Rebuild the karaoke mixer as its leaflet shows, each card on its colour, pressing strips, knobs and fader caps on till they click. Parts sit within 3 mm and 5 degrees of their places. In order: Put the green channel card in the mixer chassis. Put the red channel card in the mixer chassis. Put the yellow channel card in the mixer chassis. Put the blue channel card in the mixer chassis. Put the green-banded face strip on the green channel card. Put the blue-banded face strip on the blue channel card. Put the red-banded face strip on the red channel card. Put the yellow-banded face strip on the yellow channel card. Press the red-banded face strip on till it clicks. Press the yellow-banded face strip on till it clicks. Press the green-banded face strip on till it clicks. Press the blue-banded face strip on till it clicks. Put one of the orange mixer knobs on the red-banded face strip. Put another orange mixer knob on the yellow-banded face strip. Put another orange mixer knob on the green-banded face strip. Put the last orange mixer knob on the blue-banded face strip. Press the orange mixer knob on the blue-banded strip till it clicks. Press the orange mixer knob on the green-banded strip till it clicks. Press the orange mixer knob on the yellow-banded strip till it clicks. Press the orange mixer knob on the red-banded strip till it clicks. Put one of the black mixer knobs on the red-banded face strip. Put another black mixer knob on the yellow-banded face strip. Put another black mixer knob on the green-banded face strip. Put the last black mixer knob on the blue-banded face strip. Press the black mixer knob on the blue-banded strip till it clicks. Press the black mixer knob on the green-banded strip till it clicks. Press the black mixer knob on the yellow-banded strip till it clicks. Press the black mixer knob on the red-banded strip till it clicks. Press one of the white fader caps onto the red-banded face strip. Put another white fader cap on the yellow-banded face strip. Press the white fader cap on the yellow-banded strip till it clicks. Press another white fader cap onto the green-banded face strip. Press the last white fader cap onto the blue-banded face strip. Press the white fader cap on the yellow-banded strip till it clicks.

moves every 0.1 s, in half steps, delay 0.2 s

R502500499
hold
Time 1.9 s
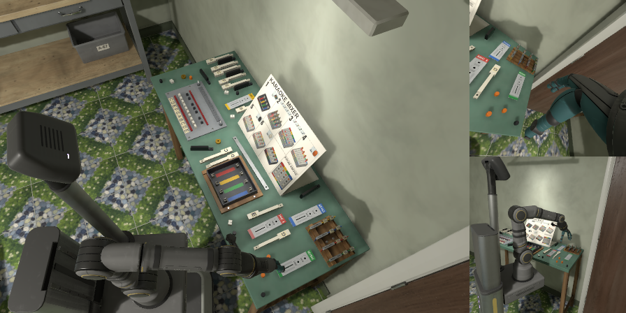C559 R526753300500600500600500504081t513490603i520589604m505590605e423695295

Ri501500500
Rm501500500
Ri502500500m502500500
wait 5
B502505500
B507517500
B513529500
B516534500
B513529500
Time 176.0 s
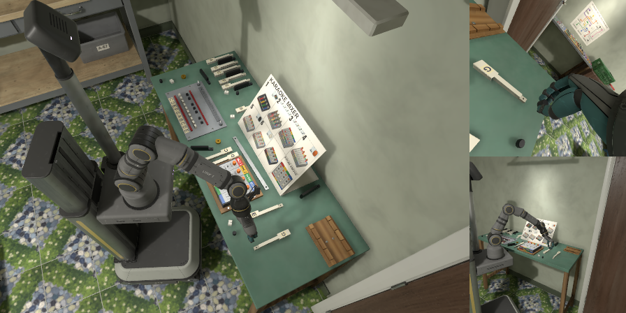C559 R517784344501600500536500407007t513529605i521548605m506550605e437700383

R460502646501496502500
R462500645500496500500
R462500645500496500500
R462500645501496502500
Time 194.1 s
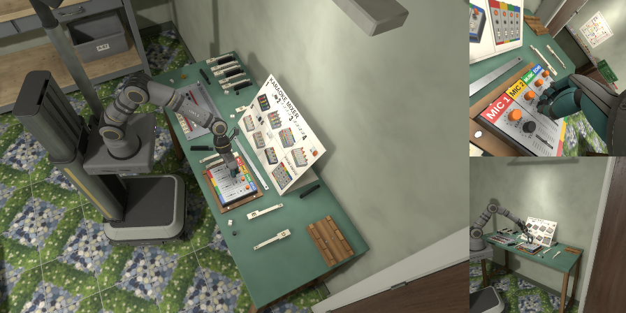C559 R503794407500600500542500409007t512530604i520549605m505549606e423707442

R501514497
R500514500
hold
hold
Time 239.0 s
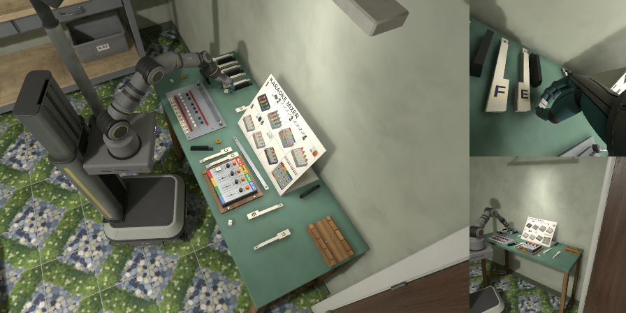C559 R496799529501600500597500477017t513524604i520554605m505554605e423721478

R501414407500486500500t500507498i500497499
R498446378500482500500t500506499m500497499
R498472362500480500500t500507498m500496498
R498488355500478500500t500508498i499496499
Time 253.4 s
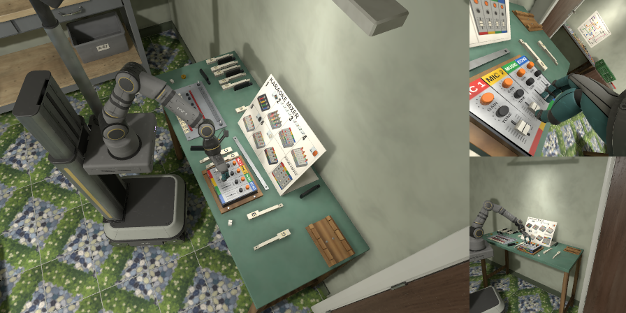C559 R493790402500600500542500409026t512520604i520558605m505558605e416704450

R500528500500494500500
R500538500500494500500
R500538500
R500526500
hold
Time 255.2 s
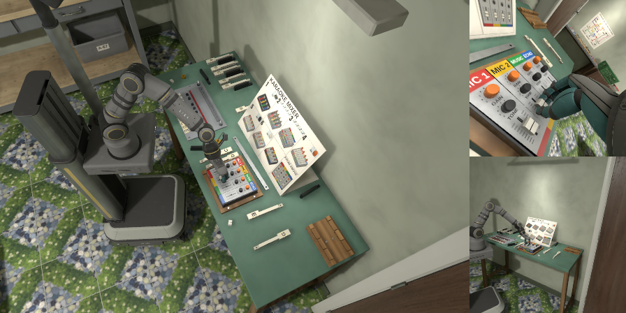C559 R493796402500600500545500411011t513527605i520550606m505550606e419705451

Rt503523490
Rt502523490i497487495m499487494
hold
hold
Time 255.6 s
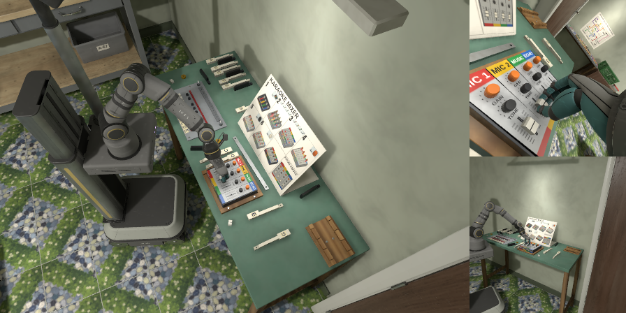C559 R493797402500600500545500411008t513529604i520550605m505549605e419706451

R500506500
R500512500
hold
hold
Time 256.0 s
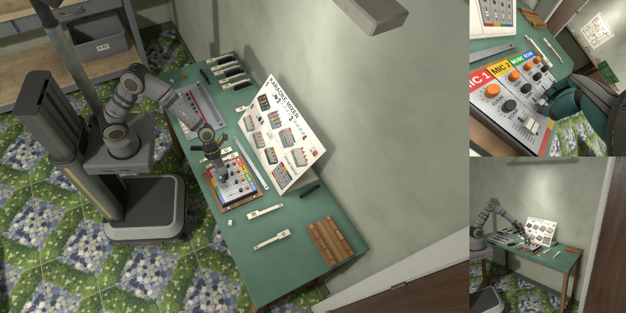C559 R493797402500600500545500411008t513529604i519550605m504549605e419706451

hold
R500506500t501517494i499490497m501491496
R500504500t500506498i500497499m501497499
R500500500t500499500i500501500m500501500
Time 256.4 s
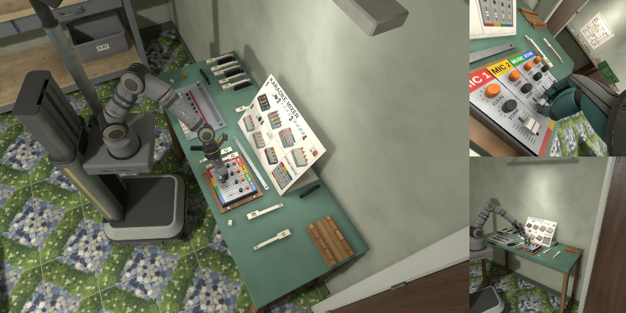C559 R493797402500600500545500411008t513529604i519550605m504549605e419706451

R500494500501498502500t500499500i500501500m499501500
R499474506500496500500t500499500i500502500m499502500
R495454518500492500500t500498500i500502500m499502500
R481446552500482500500t500495500i500505500m500506500
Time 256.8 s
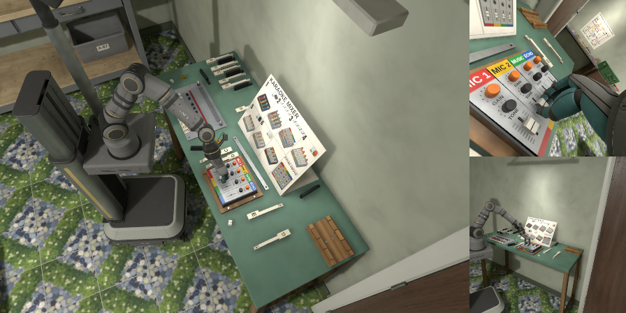C559 R493795402500600500546500411013t513526604i519553606m503552606e419705451

R467454587500470500500t500494500i500506499m501508499
R458470614500462500500i501505500m502506500
R454486629501456502500i501502500
R452498634501454502500
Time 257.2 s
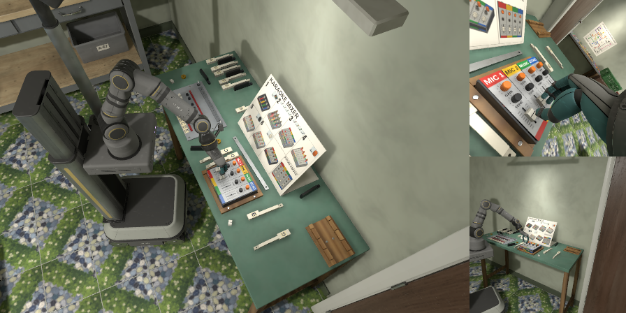C559 R489789413500600499557499418024t513521604i519558605m504558605e408700450

R451504635501454502500
R451506635501454502500
R451506635501452502500
R451506635501452502500
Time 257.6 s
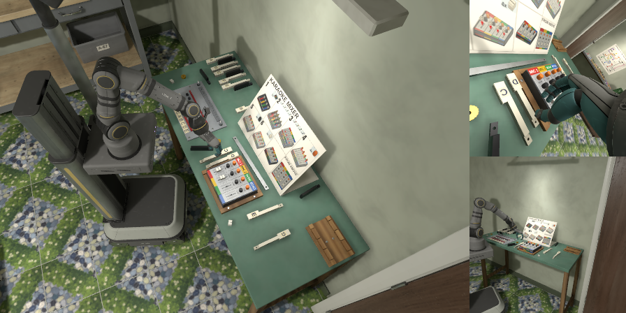C559 R482788434500600499575499434025t513521604i520558606m505559606e396696447

R448506635501452502500
R445506634502454499500
R444506632502454499500
R443506631501452502500
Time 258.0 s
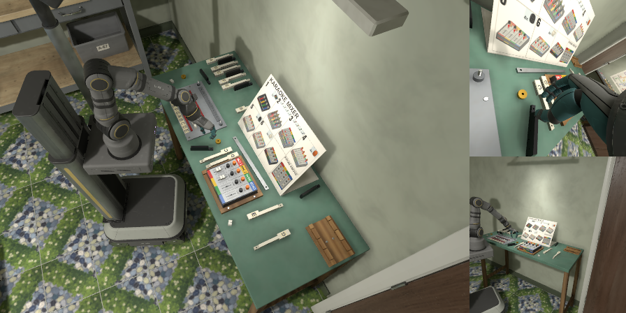C559 R473789459500600499591499458025t513521604i520558606m505559606e391695444

R441506632501452502500
R439506631501452502500
R436506631501452502500
R434506627501454502500
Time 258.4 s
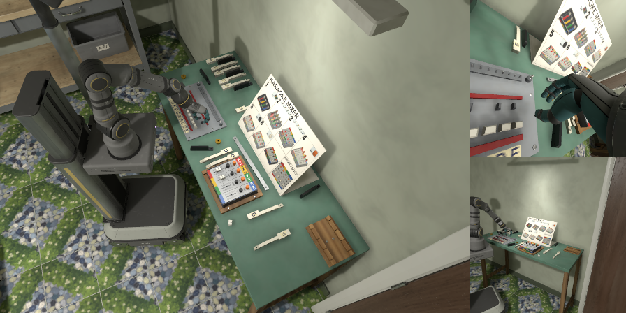C559 R464790480500600499599500483025t513521604i520558606m505559606e389695444

R431506627501454502500
R430506625503454501500
R427506624503452501500
R426506623501452502500
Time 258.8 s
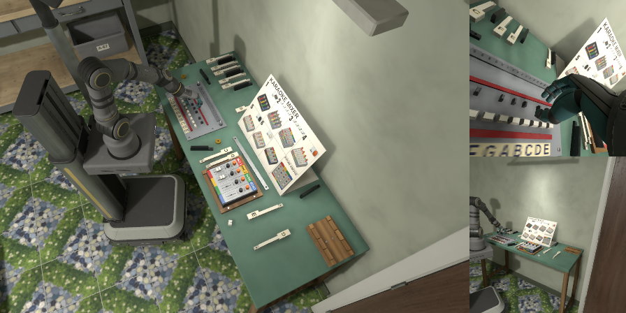C559 R453791500500600500600500509025t513521604i520558606m505559606e389695447

R424506624500452500500
R423506622500452500500
R423506622503452501500
R423508622501452502500
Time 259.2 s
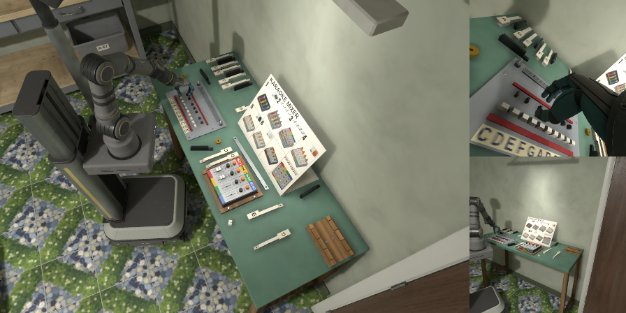C559 R442792520500600499594500534025t513521604i520558606m505559606e390696454

R425512621501454502500
R427520617501456502500
R433528607503460501500
R447536581503468501500
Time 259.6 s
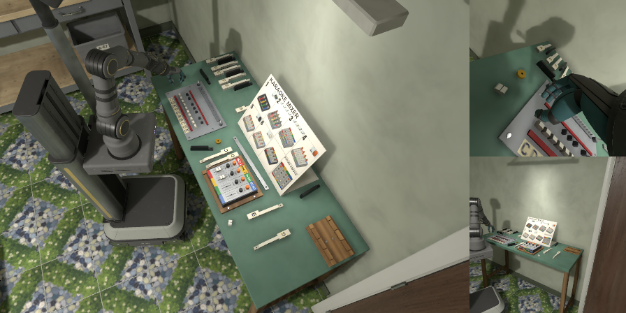C559 R432794537500600499584500554025t513521604i520558606m505559606e391698463

R465538553502478499500
R482530528
hold
R499506503501498502500
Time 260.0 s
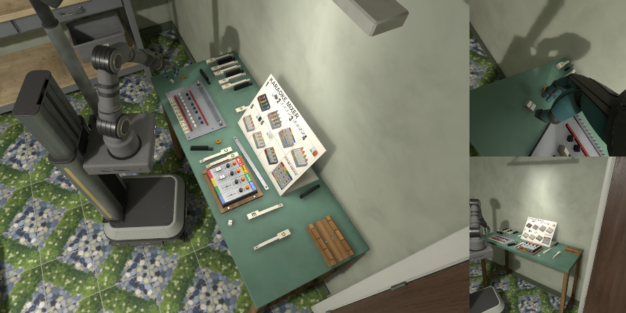C559 R425800548501600499576500566025t513521604i520558606m505559606e392702471

hold
hold
hold
R501512497
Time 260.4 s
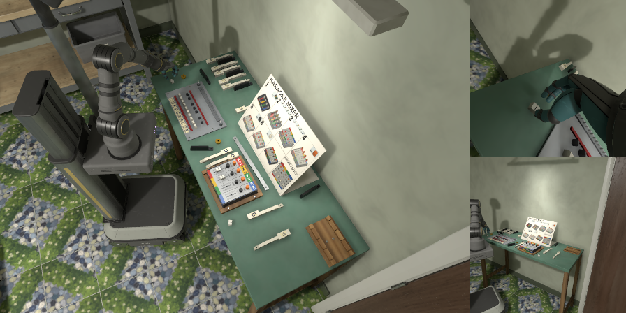C559 R424801548500600500575500566025t513521604i520558606m505559606e392702472

R501528497
R501538497
R501538497
R501526497
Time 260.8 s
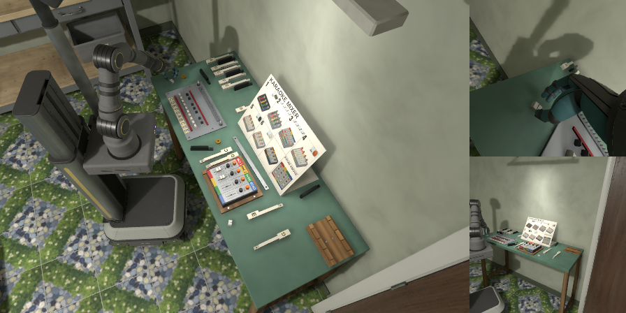C559 R424804548500600500575500566025t513521604i520558606m505559606e392703474

hold
hold
hold
hold
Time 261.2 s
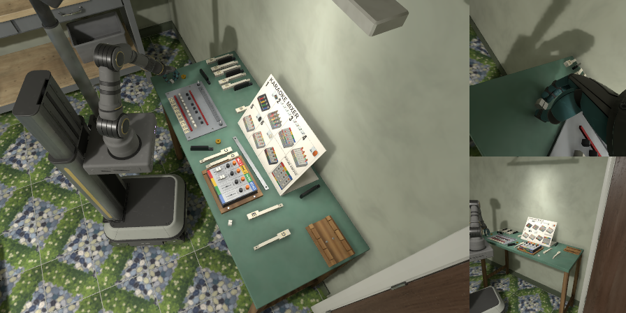C559 R424808548500600500575500566025t513521604i520558606m505559606e391704476

Rt500503500i500496500m500496500
Rt500505500i500494500m500494500
Rt500505500i500494500
Rt500504500i500494499m500494499
Rt500504500i500494499m500494499
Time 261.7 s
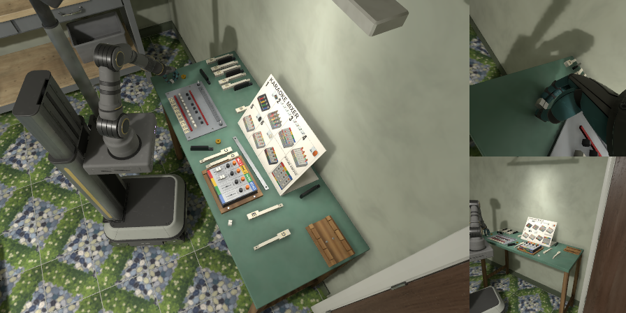C559 R424808548500600500575500566017t513524604i520553606m505554606e391704476

Rt500504500i500494500m500494500
Rt500499500i500497500m500497500
Rt501509497i499498499m500497498
Rt502518494i498494497m500494496
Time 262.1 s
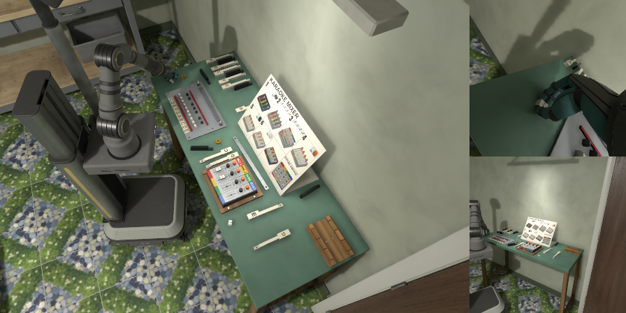C559 R424808548500600500575500566011t513525605i520549606m505549606e391704476

Rt503526490i498491496m499491495
R502496499t502523491i498490496
R502474499t502523491i498488495m499489495
R502444496
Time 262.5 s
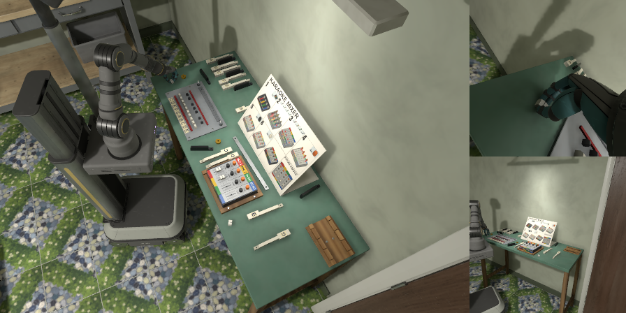C559 R424808548500600500575500566009t513528604i520549605m505549605e392704476

R505408492502502499500
R512388481500506500500
R529394453500516500500
R548414422500526500500
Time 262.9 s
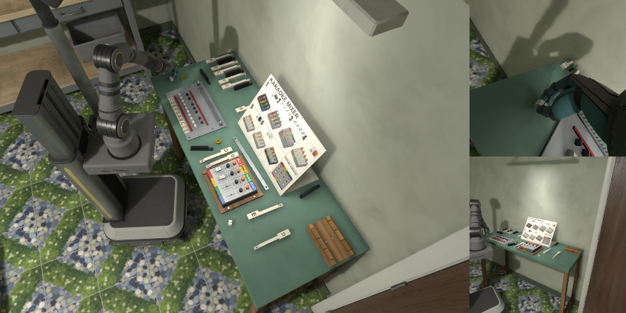C559 R425796548500600501576500565008t513528604i519549605m505549605e392701468

R562446397500536500500
R572472381498542501500
R576490376498544501500
R576496374498544501500
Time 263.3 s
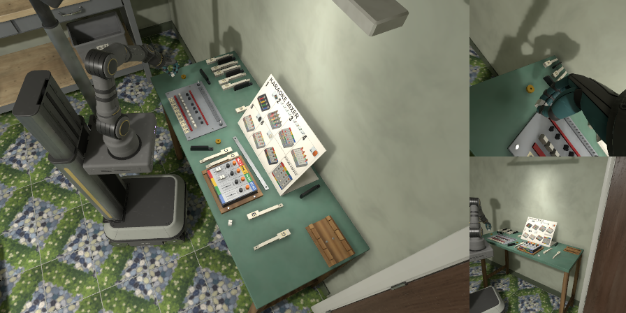C559 R431786536500600501584499554008t513528604i519549605m505549605e389696456

R578498373500546500500
R578500373500546500500
R578500373500546500500
R576500374500544500500
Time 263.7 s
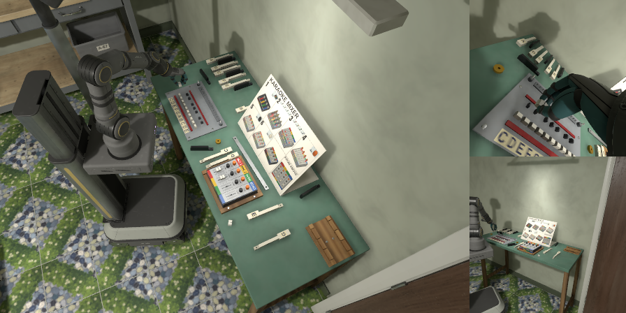C559 R445785514500600501596500529008t513528604i519549605m505549605e387695447

R575500372497544499500
R574500370497544499500
R571500370498546501500t501523490
R569498369500546500500
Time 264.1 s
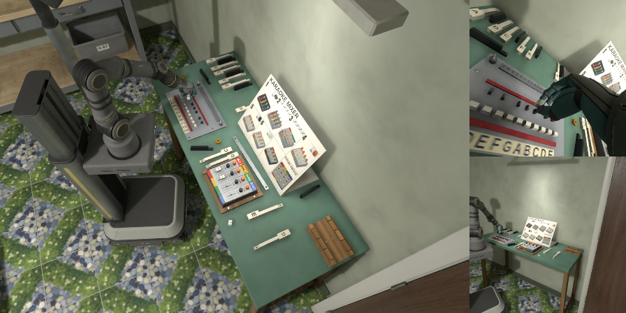C559 R455785497500600501600500509008t513528604i519549605m505549605e385695442

R568498367500546500500
R566498368499546498500
R565500367499546498500
R562500366499546498500
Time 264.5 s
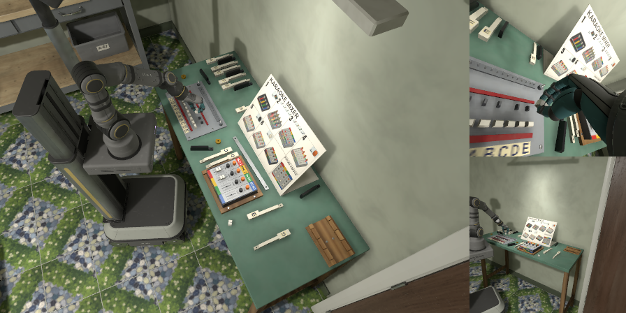C559 R465785476500600501599500484008t512528604i519549605m505549605e385695441

R560500363500546500500
R557500362498546501500
R554500361498546501500
R553498363497546499500
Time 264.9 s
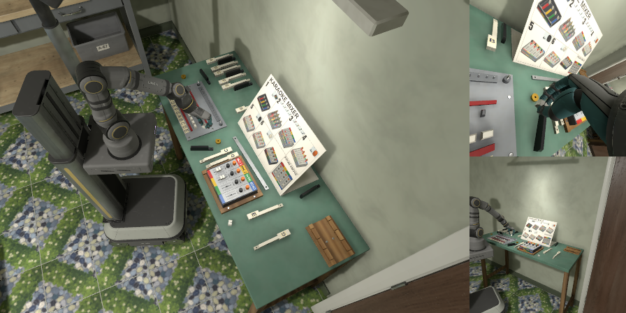C559 R475785455500600501592500460008t512528604i519549605m505549605e388695442

R553498363499546498500
R552498361499546498500
R552500361499546498500e567516527
R551500359499544498500
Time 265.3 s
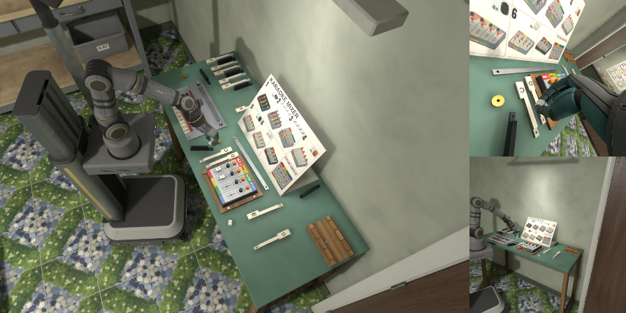C559 R484785431500600501577500436008t512528604i519549605m505549605e396696444

R552500361499544498500
R552500361497544499500
R550510366498544501500
R545520377500540500500
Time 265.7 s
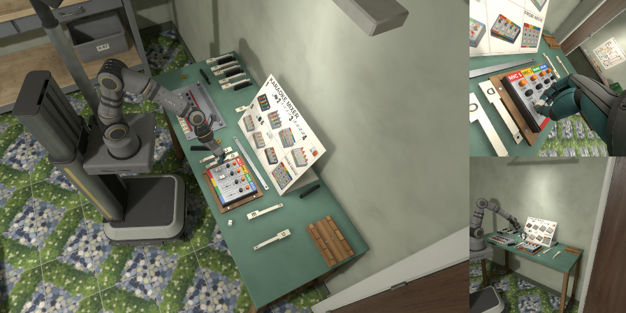C559 R491785409500600500559500419008t512528604i519549605m505549605e408700447

R533534413499528498500
R517542449499516498500
R508534479
R503520493
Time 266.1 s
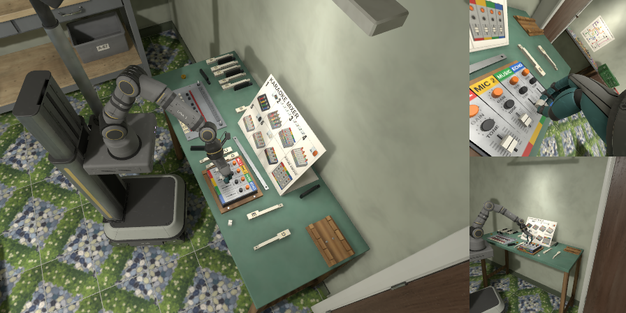C559 R497789393500600500544500410008t512528604i519549605m505549605e420706446

hold
hold
R500502500
hold
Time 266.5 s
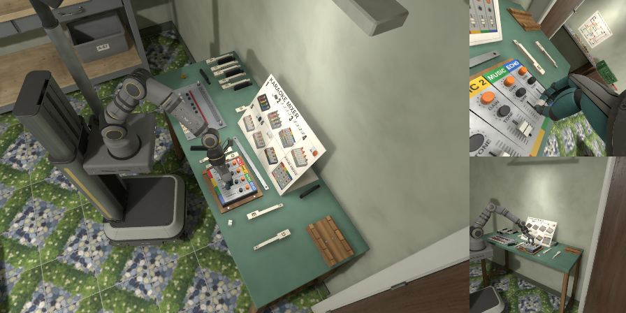C559 R497792392500600500543500410008t512528604i519549605m505549605e422707446

hold
R502506499500502500500
R503512498500504500500
R503518498
R503520498
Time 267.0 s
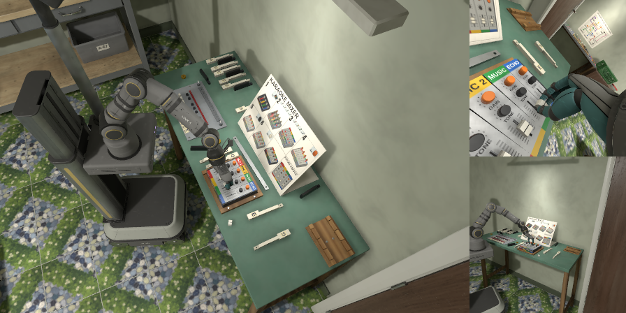C559 R497793392500600500542500409008t512528604i519549605m505549605e423708446

hold
R500508500
hold
hold
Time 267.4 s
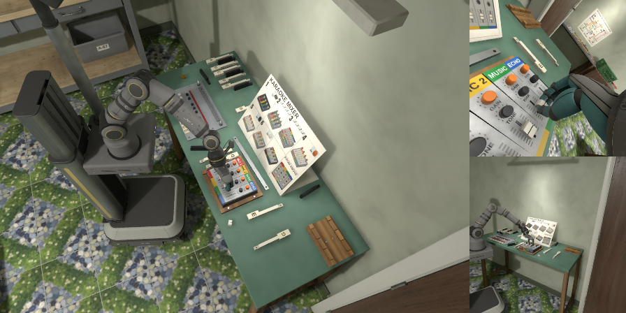C559 R498795392500600500541500409008t512528604i519549605m505549605e424709447

hold
R502506499
R502510499
R502514499
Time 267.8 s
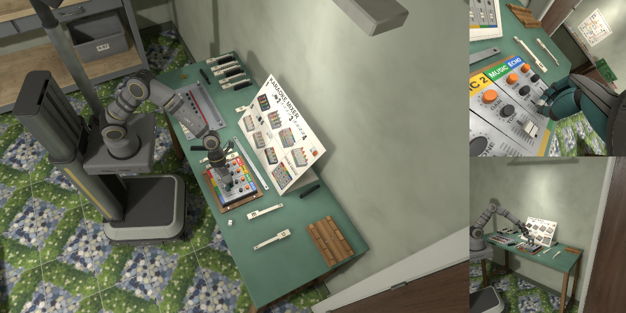C559 R497796392500600500541500409008t512528604i519549605m505549605e424709447

R500514500
R499514498
hold
hold
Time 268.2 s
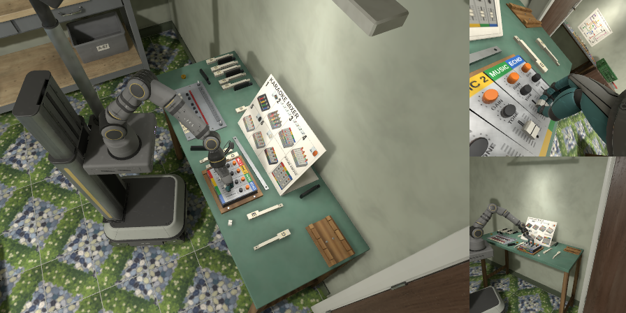C559 R498797392501600500541499409008t512528604i519549605m505549605e425709447

R500510500
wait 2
R500506500t501512496i499494498m500494497
R500504500t500499500i500499500m500499500
R500500500i500501500m500501500
R500494500501498502500t500499500i500502500m500502500
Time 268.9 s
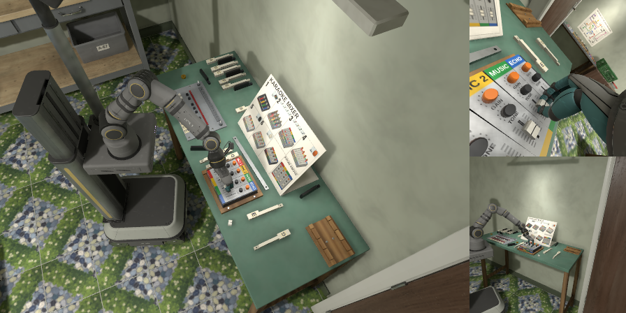C559 R498797392501600500541499409010t512527604i519549605m505549605e425710447

R500476496501496502500t500499500i500503500m500503500
R501456487500490500500t500498500i500503500m500503500
R502452473500478500500t500494500i500507500m500507500
R504462457500466500500t501495500
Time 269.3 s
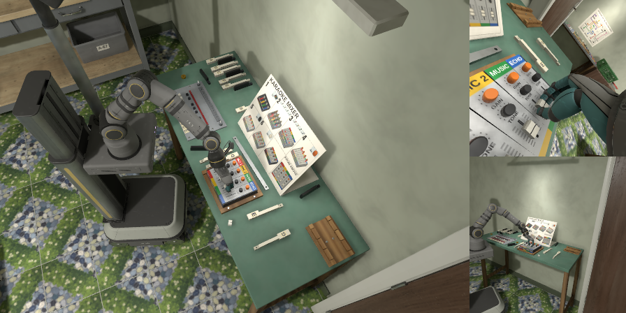C559 R498795392500600500542500409014t512525604i519551605m505552605e424708446

R506478446500458500500
R508490441500454500500
R506498439500452500500
R506502439500452500500
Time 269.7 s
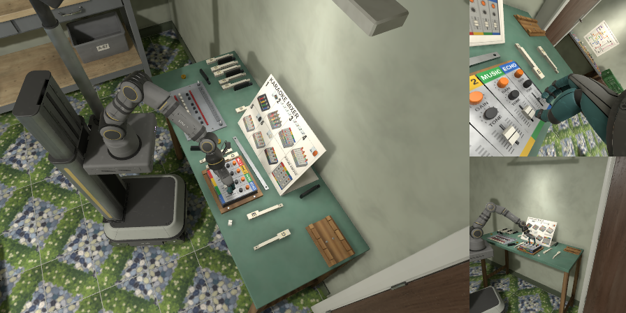C559 R498790386500600500557500418025t512520604i519558605m505558605e420706438

R505506437500452500500
R505510437500450500500
R505512437499450498500
R506514439499450498500
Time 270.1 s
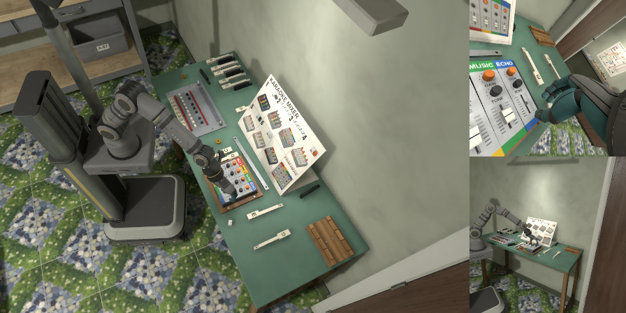C559 R499791375499600500579501438025t513520604i519558605m505558605e418707425

R506514439501452497500
R506518439502452499500
R506524439502452499500
R506532442502456499500
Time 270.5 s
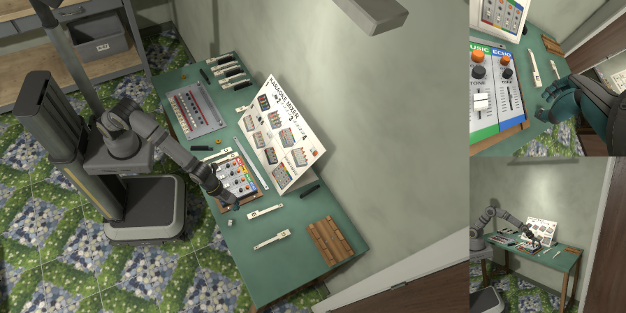C559 R500793367499600500591501458025t513520604i519558605m505558605e415712410

R503536453501464497500
R502538466499474498500
R500528481
R502518492
